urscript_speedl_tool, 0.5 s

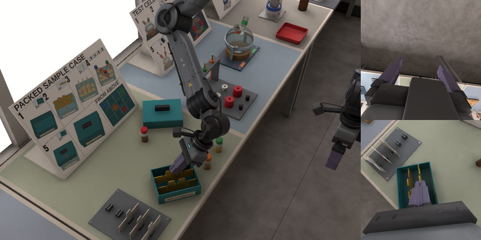R -14 1041 768, -58 80 -17, -28 0 96, 1. L 429 851 687, -1 100 0, -54 -1 -84, 94. Base. Camera 1112, 0 73 69, 100 0 0

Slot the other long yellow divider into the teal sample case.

speedl(in_tool([-0.013, 0.000, 0.016, 0.00, 0.00, 0.00]), a=5) # right
rq_move(219) # right
speedl(in_tool([0.000, 0.000, 0.000, 0.00, 0.00, 0.00]), a=5) # left
rq_move(0) # left
set_base([0.000, 0.000, 0.000])
